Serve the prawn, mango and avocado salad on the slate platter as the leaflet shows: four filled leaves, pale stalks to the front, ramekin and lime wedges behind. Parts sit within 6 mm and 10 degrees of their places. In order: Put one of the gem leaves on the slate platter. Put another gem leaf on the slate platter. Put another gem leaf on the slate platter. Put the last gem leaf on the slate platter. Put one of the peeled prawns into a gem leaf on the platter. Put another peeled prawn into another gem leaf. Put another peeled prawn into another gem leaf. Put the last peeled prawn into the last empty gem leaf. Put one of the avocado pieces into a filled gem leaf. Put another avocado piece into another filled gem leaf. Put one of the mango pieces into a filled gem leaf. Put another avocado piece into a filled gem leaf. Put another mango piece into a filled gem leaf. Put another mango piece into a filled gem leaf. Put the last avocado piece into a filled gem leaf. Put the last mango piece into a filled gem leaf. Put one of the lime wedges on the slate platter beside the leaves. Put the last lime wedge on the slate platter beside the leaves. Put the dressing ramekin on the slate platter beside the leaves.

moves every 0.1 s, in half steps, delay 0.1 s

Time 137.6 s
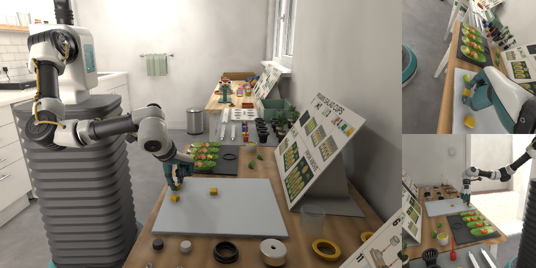C519 R477605428500600500552500585007t515530624i516560625m506544570r490540561l479540555e390557425

Rm500500497r500500497l500500498
hold
Rm500500497r500501497l500501498
R499492502
R498484503
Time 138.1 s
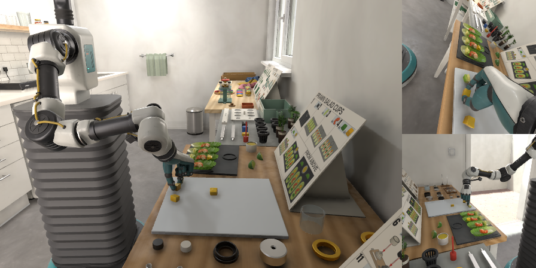C519 R477605428500600500552500585008t515530624i516560625m507545566r490541558l479541553e390557425

R499476502m500500497r499501499l500501499
R499470502
R503464507499512502500
R509462517500532500500r500501499l500501499
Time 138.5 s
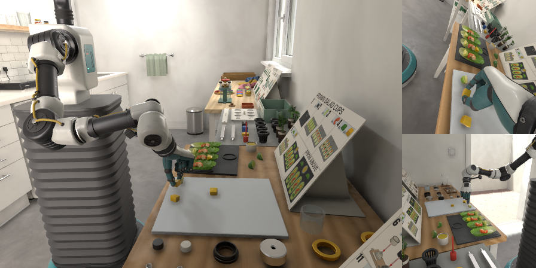C519 R478600429500600500554500584008t515530624i516560625m507545563r490542557l478542552e390555423

R514470527500554500500
R519482535500568500500
R523492539500574500500
R526496539500576500500
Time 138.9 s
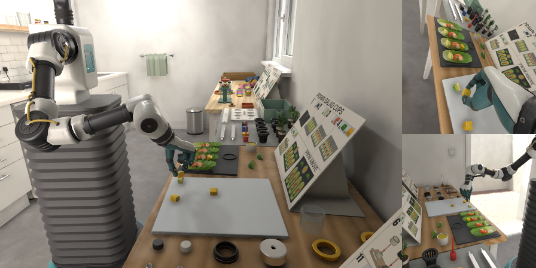C519 R481596435499600500585501553008t515530624i516560625m507545563r490543556l478542551e384559426

R524498538498576499500
R524498538498578499500
R524496538498578499500
R524496538500578500500
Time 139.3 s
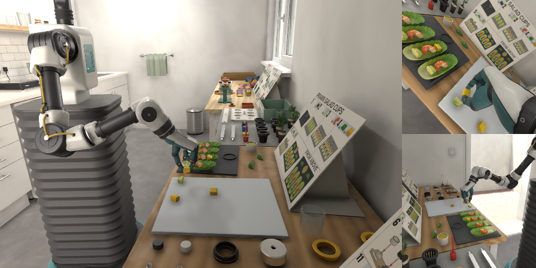C519 R486596442500600501600500502008t515530624i516560625m507545563r490543556l478542551e387573446

R524498538499578502500
R524500538499578502500
R524498538497576501500
R524498538497576501500
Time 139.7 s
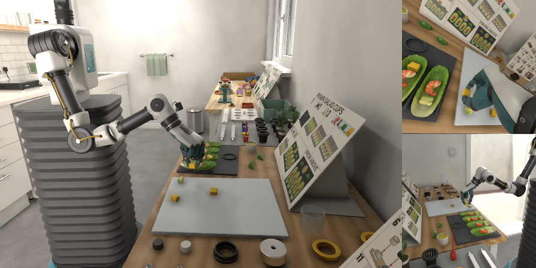C519 R491596449500600501587500450008t515530624i516560625m507545563r490543556l478542551e397578472

R525498540499578502500
R525498540499578502500
R523498539499576502500
R524498538499576502500
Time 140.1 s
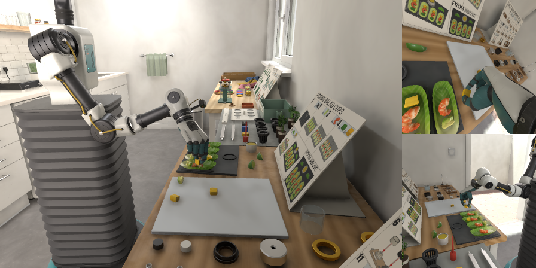C519 R497596456500600501548500413008t515530624i516560625m507545563r490543556l478542551e409573490

R524498538499576502500
R522496537499576502500
R520502533500570500500
R516512528500556500500
